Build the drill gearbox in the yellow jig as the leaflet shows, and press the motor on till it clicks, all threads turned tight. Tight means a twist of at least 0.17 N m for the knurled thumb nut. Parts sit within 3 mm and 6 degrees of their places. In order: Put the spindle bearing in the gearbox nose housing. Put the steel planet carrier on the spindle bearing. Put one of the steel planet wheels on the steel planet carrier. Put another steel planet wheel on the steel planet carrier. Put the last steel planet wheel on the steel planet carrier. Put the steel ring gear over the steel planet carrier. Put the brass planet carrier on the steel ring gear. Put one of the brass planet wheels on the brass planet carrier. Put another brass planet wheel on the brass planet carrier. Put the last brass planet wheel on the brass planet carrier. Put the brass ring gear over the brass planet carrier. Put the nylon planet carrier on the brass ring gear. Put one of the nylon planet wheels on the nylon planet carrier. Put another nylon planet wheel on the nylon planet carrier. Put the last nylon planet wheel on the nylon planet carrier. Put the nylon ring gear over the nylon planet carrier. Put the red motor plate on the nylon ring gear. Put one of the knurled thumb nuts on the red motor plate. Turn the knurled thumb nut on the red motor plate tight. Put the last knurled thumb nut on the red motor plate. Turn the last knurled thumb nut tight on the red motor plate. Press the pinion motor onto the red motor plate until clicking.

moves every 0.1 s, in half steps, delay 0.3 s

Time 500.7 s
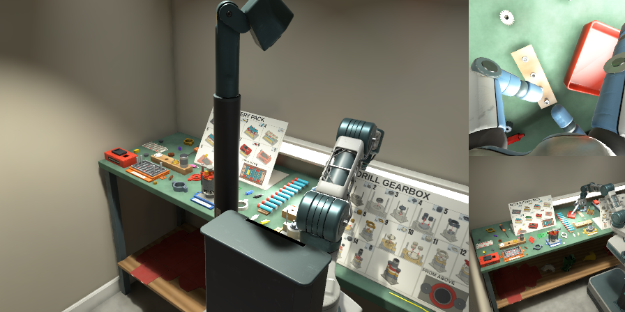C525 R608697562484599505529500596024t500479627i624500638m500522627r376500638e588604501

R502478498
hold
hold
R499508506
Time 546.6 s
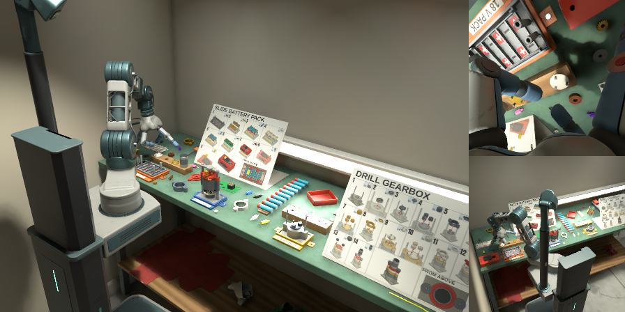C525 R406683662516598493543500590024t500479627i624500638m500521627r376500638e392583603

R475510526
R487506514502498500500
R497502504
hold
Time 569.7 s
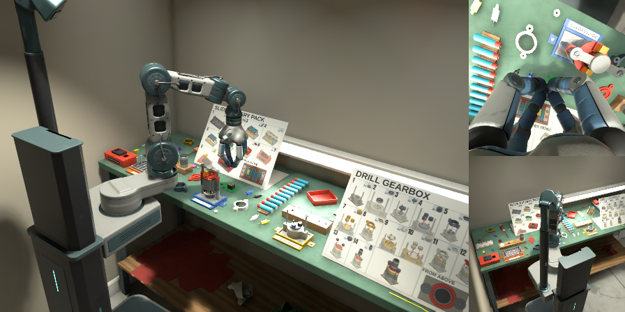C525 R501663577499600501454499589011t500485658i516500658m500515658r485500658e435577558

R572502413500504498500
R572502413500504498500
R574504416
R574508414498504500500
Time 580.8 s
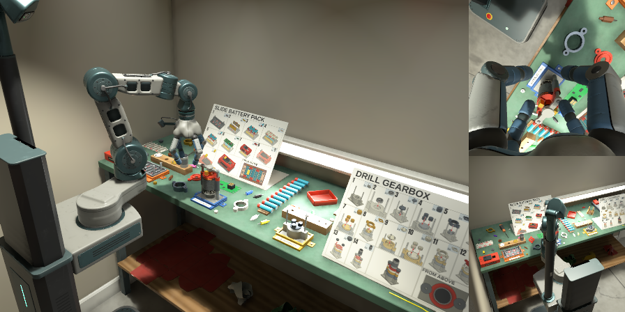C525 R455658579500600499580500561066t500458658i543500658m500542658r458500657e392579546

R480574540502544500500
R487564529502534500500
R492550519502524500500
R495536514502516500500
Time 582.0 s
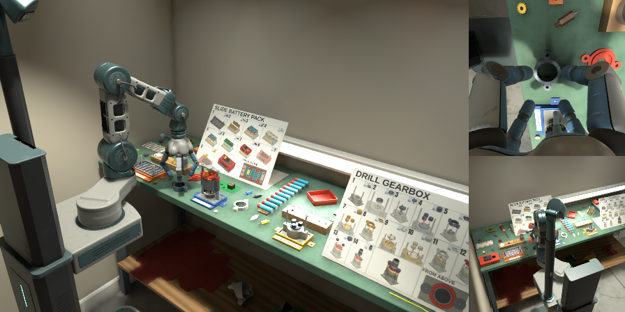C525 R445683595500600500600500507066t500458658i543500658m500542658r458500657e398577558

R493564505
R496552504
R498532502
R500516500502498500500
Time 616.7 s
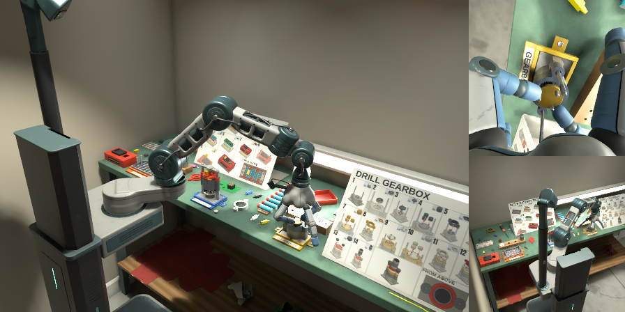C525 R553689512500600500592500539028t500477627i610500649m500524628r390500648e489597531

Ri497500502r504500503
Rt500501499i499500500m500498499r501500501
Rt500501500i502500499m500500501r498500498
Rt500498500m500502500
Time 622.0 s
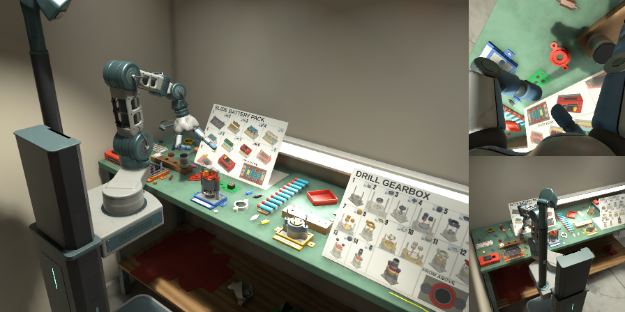C525 R455668619527596490558492581024t500478628i624500638m500521627r376500638e403577571

R418528574496486500500
R418530574496486500500
R418530572496488500500
R416530572496488500500
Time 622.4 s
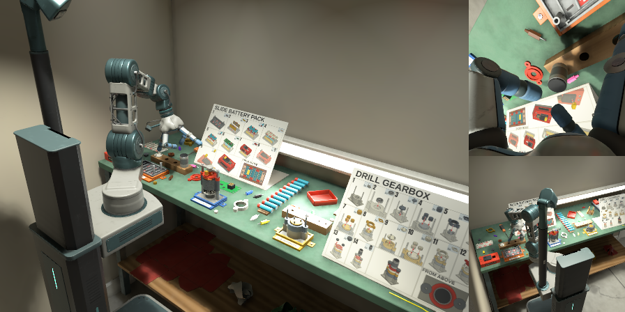C525 R438674635531594487550495586024t500478628i624500638m500521627r376500638e400578584

R419530568498488502500
R423528563498488502500
R434524552498490502500
R445520543500492502500
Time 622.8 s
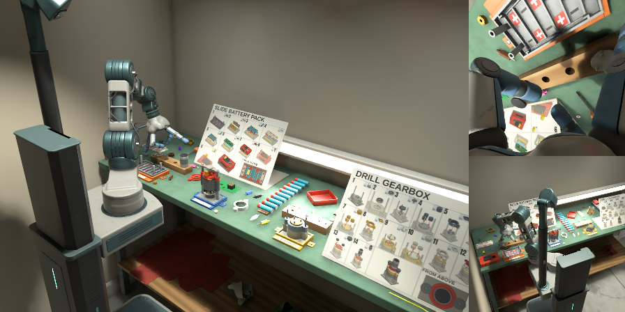C525 R421680650533594487543498590024t500478628i624500638m500521627r376500638e393582598

R459514532500494502500
R472510523500496502500
R485506513
hold
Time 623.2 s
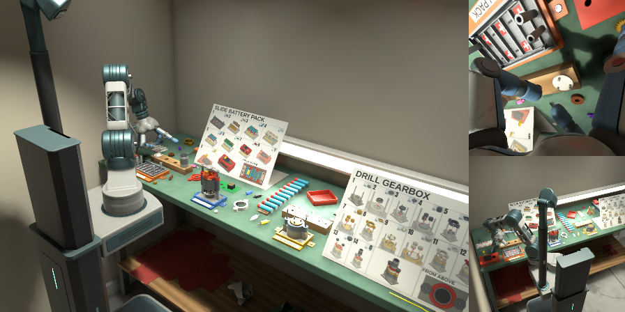C525 R409685660533594487537500593024t500478628i624500638m500521627r376500638e387587609

hold
hold
R502502500
R504506502
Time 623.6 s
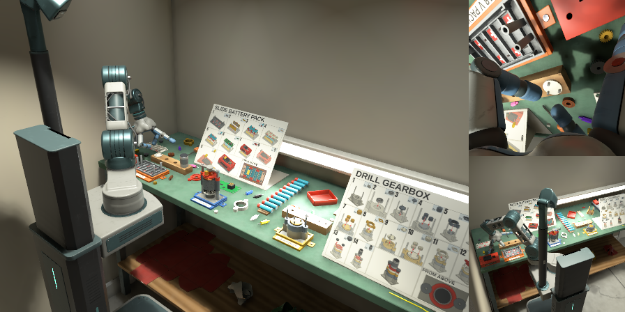C525 R404686663532594487536500593024t500478628i624500638m500521627r376500638e385589611

R504514502
R502520500
R500522500
R500518500
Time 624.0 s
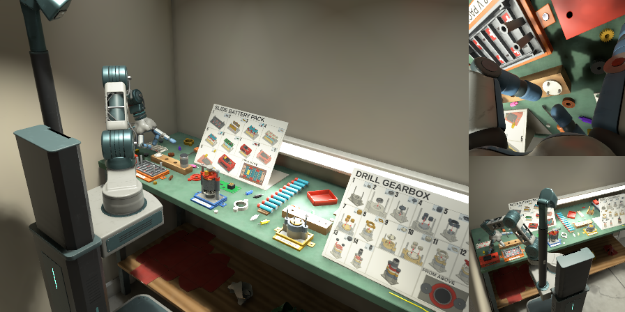C525 R405687663532594488536500593024t500478628i624500638m500521627r376500638e385589612

R500514500
R500510498
R504506496
R511502495
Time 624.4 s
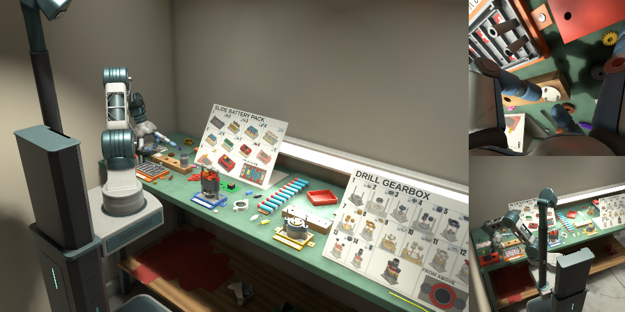C525 R405691663532594487536500593024t500478628i624500638m500521627r376500638e385591613

R517498492
R521498490
R521500490
R521500490
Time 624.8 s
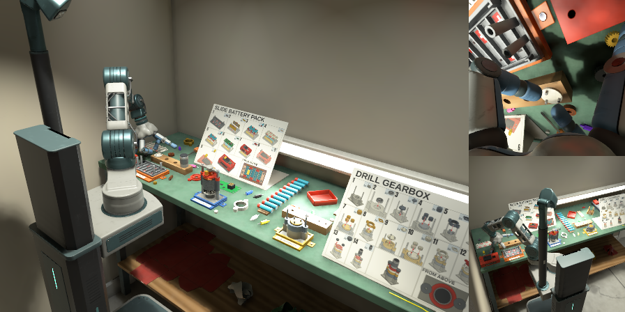C525 R406692663532594488536500593024t500478628i624500638m500521627r376500638e385591613

R521500490i501500499
R521500488i500500499e505496492
R521500488
R519498490
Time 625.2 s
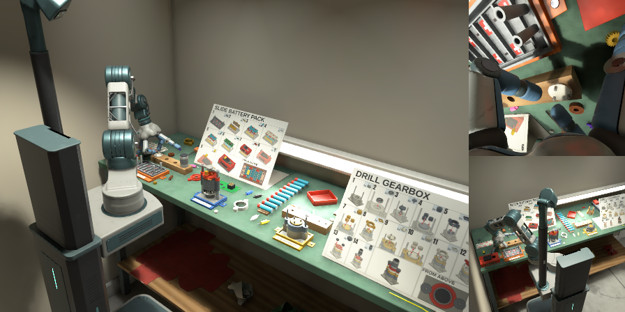C525 R411692661532594488536500593024t500478628i624500638m500521627r376500638e388589612

R521498490500502500500
R521500490i499500502
Ri499500502
Ri500500501
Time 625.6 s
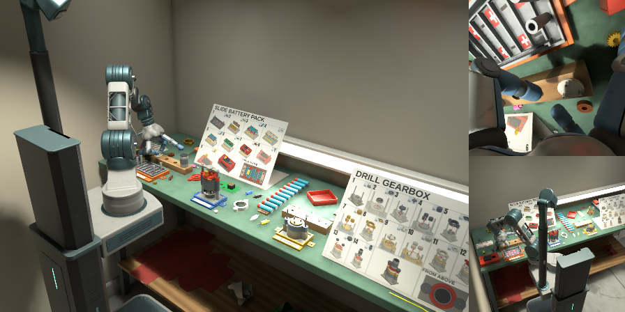C525 R415692658532594488536500593024t500478628i623500638m500521627r376500638e389588611

R496494502
R494488503i501500499
R494484503
R496482502
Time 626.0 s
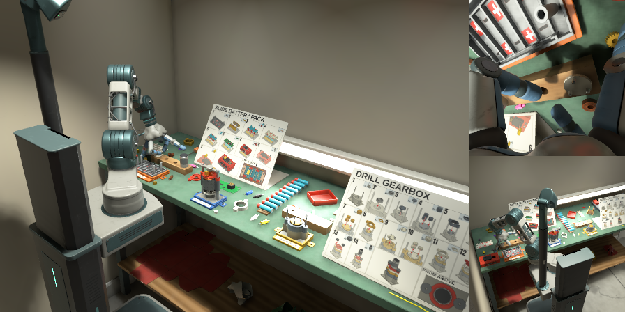C525 R417692657532594487537500593024t500478628i623500639m500521627r376500638e391588610

R496474502
R496468502
R498478502
R500492500
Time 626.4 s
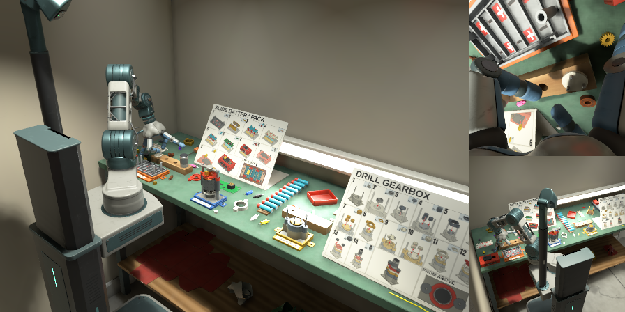C525 R416689658532594487536500593024t500478628i624500638m500521627r376500638e390587609

hold
hold
R505500515498488504500
R507500529495474508500
R510504539499462514500
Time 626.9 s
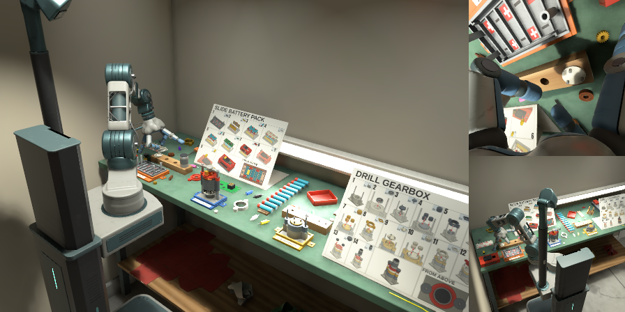C525 R415685658532594487536500593024t500478628i624500638m500521627r376500638e390586607

R508508543504454521500
R505512549508442525500
R503516553507432527500
R499520550506430521500
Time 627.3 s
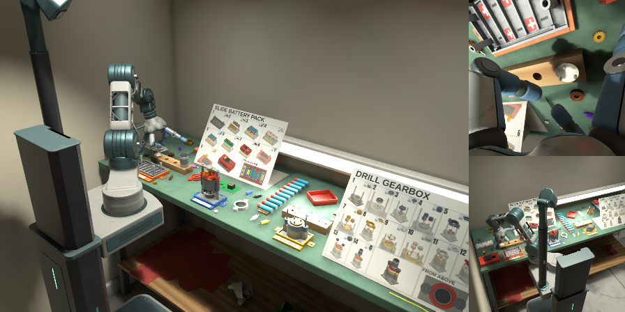C525 R416685663529595490521504598024t500478628i624500638m500521627r376500638e393587609

R495520546505432513500
R492518539501440506500
R493514533498450502500
R493512525498462500500
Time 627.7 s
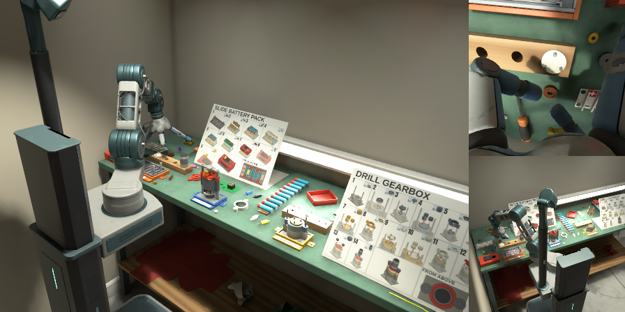C525 R417689674514599504475500597024t500478628i624500638m500521627r376500638e402587610

R494508518500474498500
R497504508500486498500
hold
hold
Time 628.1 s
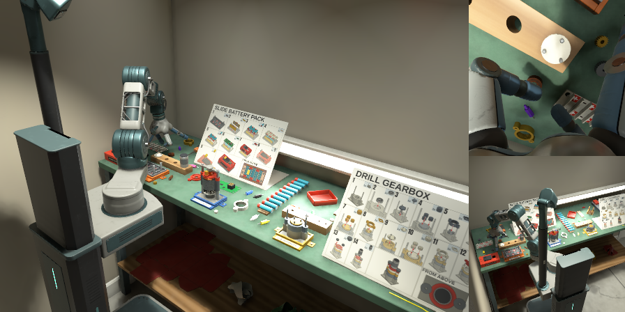C525 R415692681509599507441500581024t500478628i624500638m500521627r376500638e404590615

hold
R500504500
R502510500
R502518498
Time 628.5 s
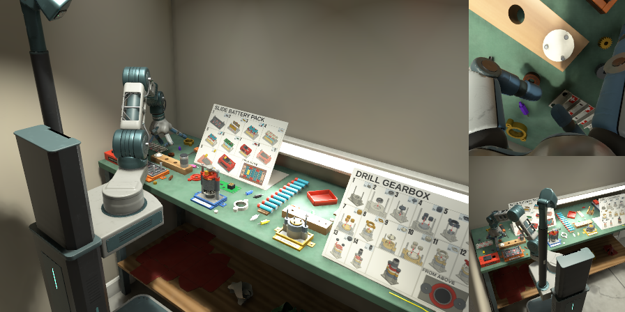C525 R414693682510599507436500577024t500478628i624500638m500521627r376500638e404591616

R500522498
R500520500
R500518500
R500514500
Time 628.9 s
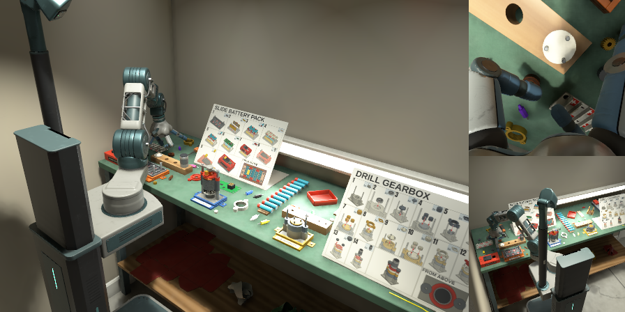C525 R415695682510599507436500577024t500478628i624500638m500521627r376500638e404592617

R500510500
R504506504
R507502509
R511500515
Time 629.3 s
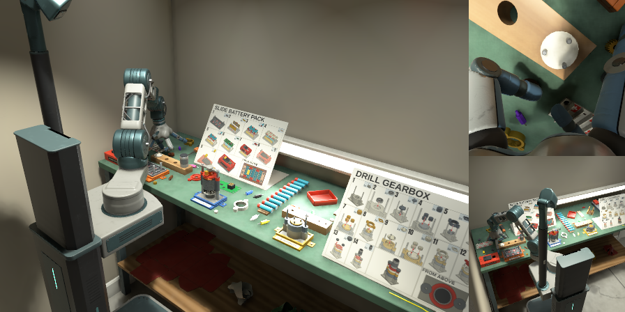C525 R415699682510599507436500577024t500478628i624500638m500521627r376500638e404593618

R510500519
R512500521
R512500519
R512500521
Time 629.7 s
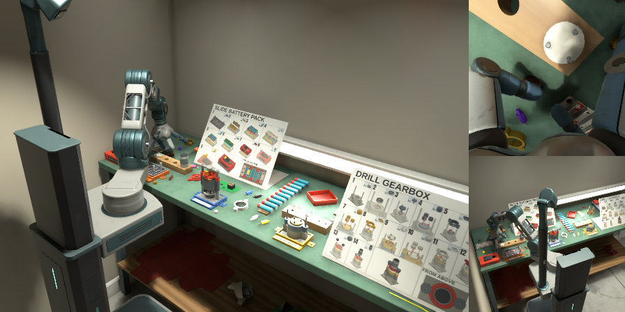C525 R416699685510599507436500577024t500478628i624500638m500521627r376500638e405594620

R510500521
R510500521
R510500519
R507498511
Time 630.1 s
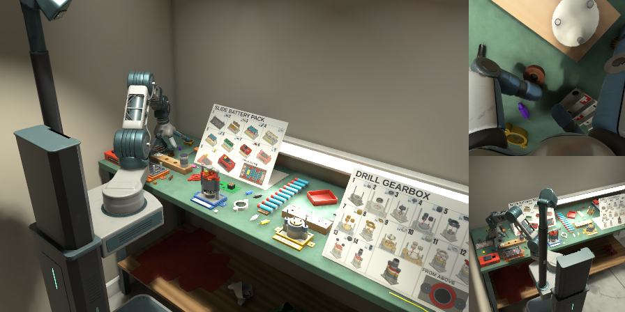C525 R418699689510599507436500577024t500478628i624500638m500521627r376500638e406597623

hold
R498494496
R497488494
R497484494
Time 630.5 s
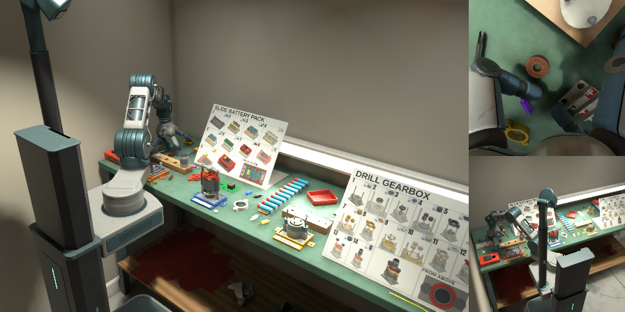C525 R420699692510599507436501577024t500478628i624500638m500521627r376500638e408599625

R496482496
R498474496
R498468496
R498476496
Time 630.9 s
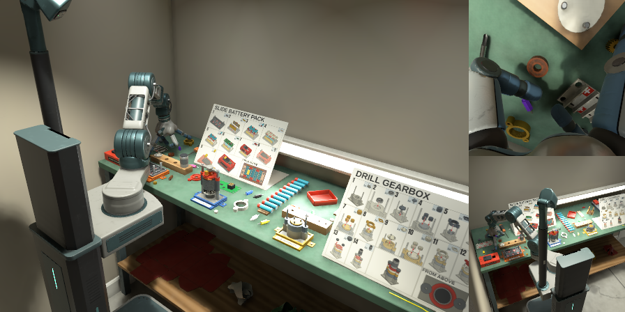C525 R419697691510599508436500577024t500478628i624500638m500521627r376500638e407598623

R500492500
hold
hold
hold
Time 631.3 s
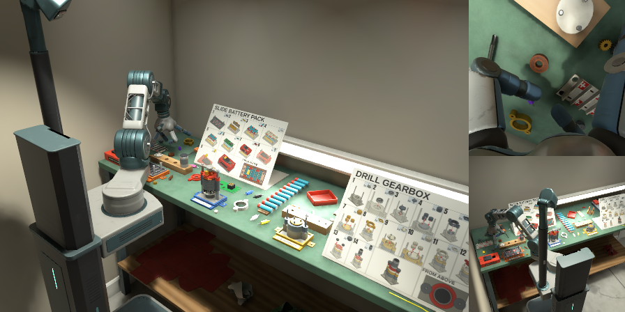C525 R419692690510599508436500577024t500478628i624500638m500521627r376500638e407596621

R491498493502514502500t500501500m500499500
R479496486502530502500
R466492478501546506500
R457492471501558508500
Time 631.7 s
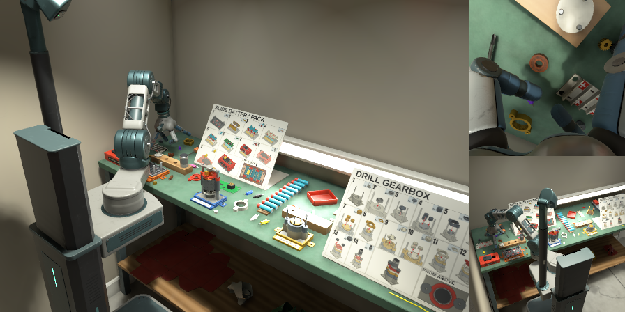C525 R419692691510599508437500578024t500478628i624500638m500521627r376500638e407596621

R449492465497566512500e472486481
R444492462494570516500
R443494464495564514500
R451496465495554510500
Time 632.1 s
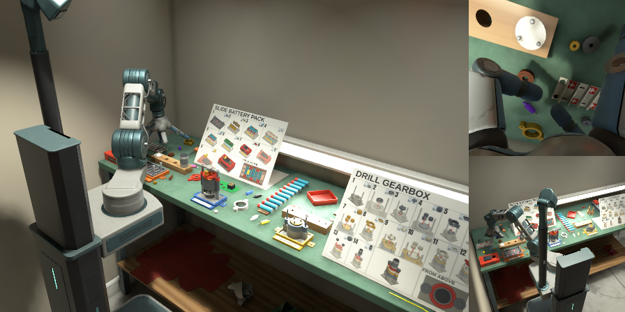C525 R411691686507600506469497595023t500479628i624500638m500521627r376500638e403593618

R461498472495540506500
R470500479498528502500
R485500488498516500500
hold
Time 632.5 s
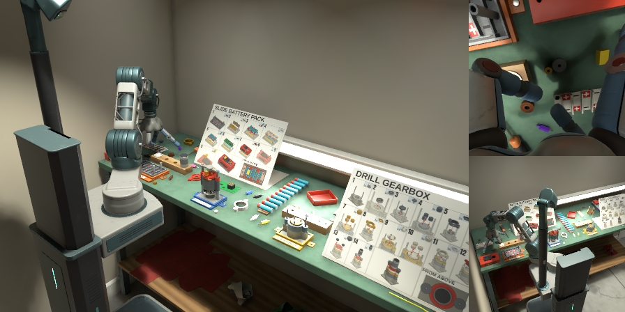C525 R400690678500600501512499599022t500479628i624500638m500521627r376500638e398590614

hold
hold
R500520502
R500540502
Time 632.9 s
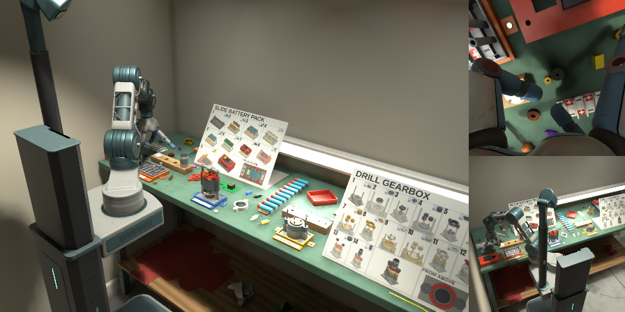C525 R397690676500600499522500598022t500479628i624500638m500521627r376500638e396589613

R500550502
R500546502
R500538500
R500532500
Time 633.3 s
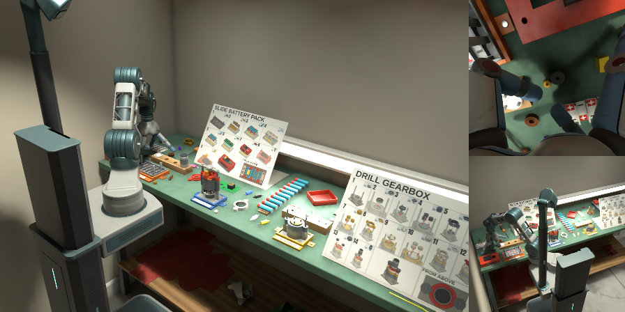C525 R397695676500600499521501598022t500479628i624500638m500521627r376500638e396591615

R500524500
R500518500
R502514500
R502512498
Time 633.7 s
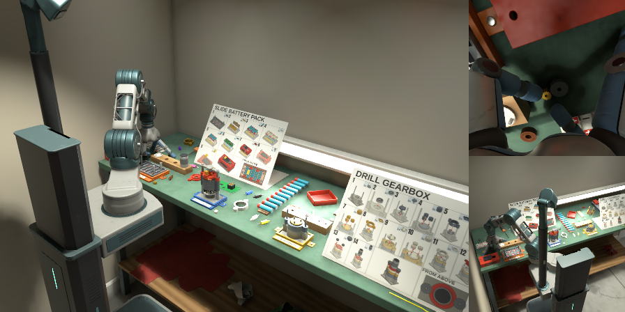C525 R397703676500600499521501598022t500479628i624500638m500521627r376500638e396594619

hold
R500508500500500500500
Ri498500502
Rr502500501
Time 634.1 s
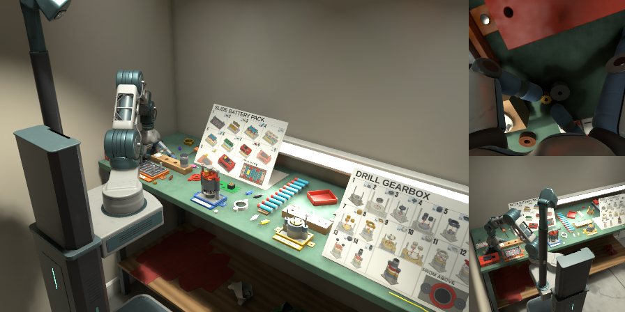C525 R397705676500600500521500598022t500479628i626500636m500521627r375500637e396595620

Ri497500502
Rt500505500i498500502m500495500
Rr502500502
Rt500505499i498500502m500495500
Rt500505499m500495500
Rt500505500m500495500
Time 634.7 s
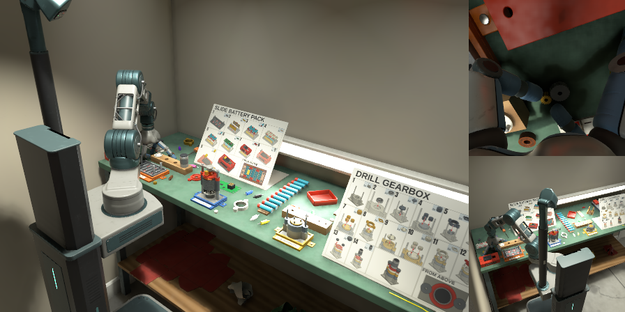C525 R397705676500600500521500598020t500480628i626500636m500520627r375500636e396595620

Rt500505500m500495500r502500502
Rt500503500m500498500
Rt500500499i497500502m500499498
Rt500501498i494500505m500497497r505500505
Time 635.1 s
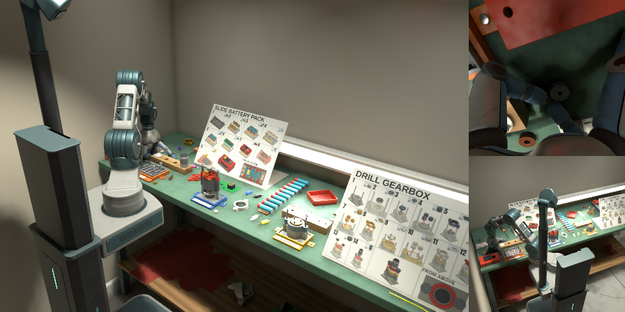C525 R397705676500600500521500598007t500487627i626500636m500513627r374500636e396595620

Ri494500506r506500506
R500504498t500502499
R500496498
R500490498i494500506m500497498r507500507
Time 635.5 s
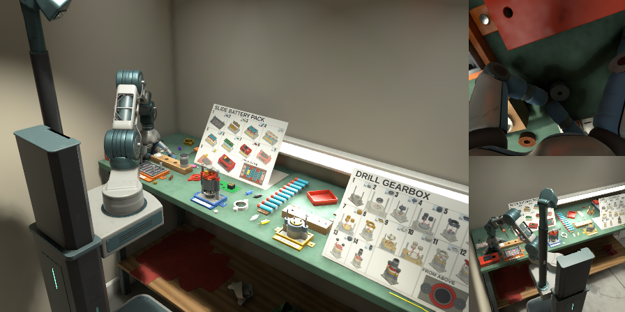C525 R397705676500600500521500598006t500488627i626500636m500513627r374500636e396595620

R500484500t500502498i493500507r507500506
R502476500i492500506r508500506
R502464500i492500506r507500505
R500452500i493500505r507500505
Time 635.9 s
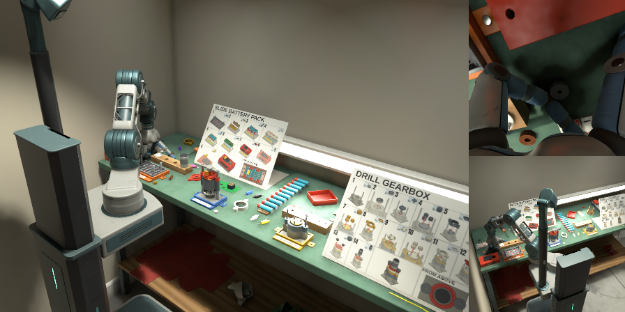C525 R397703676500600500521500598005t500488627i623500640m500512627r378500640e396594619

R500438500i493500505r507500505
R500446500i493500505r507500505
R500472500i494500504r506500504
hold
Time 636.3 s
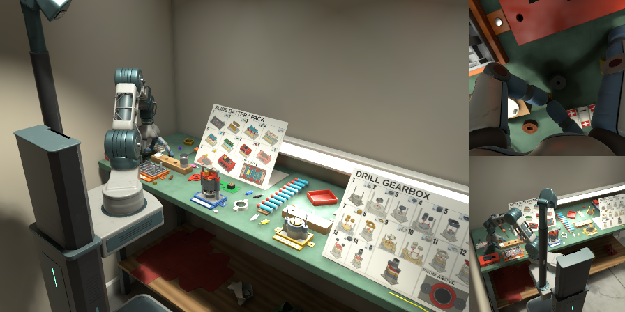C525 R397696676500600500521500598005t500488627i613500647m500512627r387500647e396592616

Ri499500500r502500501
hold
R502498498i499500500r501500500
R515496489i496500502r502500501
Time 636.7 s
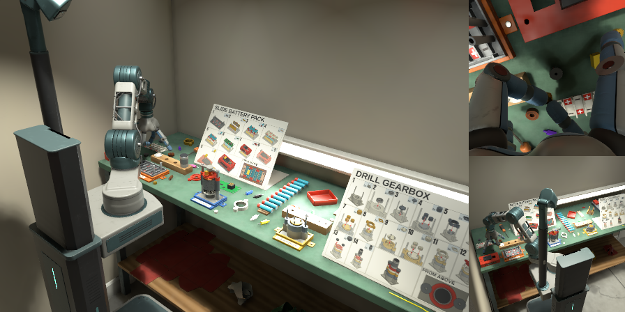C525 R397689676500600500521500598005t500488627i606500652m500512628r394500652e396590613

R532492477500502500500
R552486465
R565480454500504500500
R578476444500504500500
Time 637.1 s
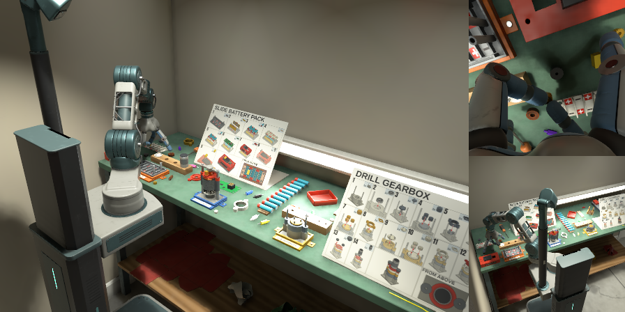C525 R398689676500600500521500598005t500488627i605500652m500512628r396500653e397589612

R587476436500506500500e529476449
R591474433498506500500
R589474431498504500500
R590476429498504500500
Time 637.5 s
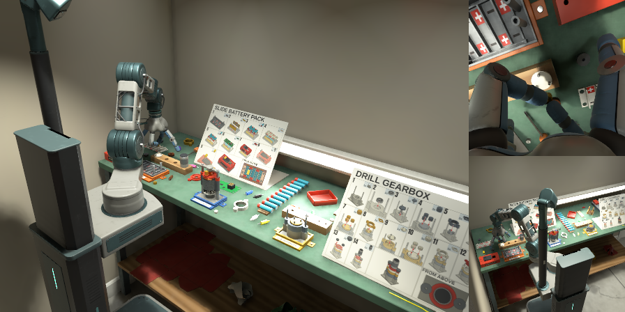C525 R411685667500600500524500597005t500488627i602500653m500512628r397500653e403584604

R588476424498506500500
R586476424498506500500
R586476424500506500500
R586478424500506500500
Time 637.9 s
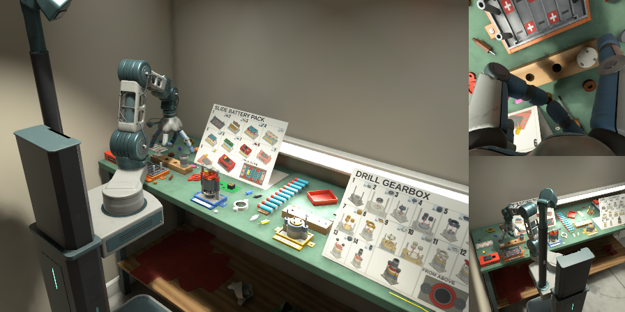C525 R430680652500600500527500596005t500488627i602500653m500512628r397500653e409580593

R584478424498506500500
R582478424498506500500
R582480422498506500500
R582480420498506498500
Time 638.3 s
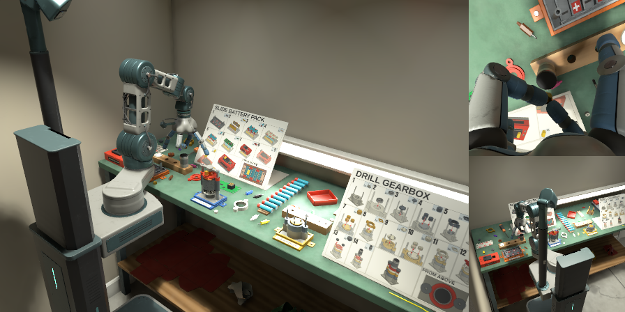C525 R448675636500600501531499595005t500488627i602500653m500512628r397500653e414578581

R581480420498506498500e516500480
R581482420498506500500
R581482418500506500500
R581484416500506500500
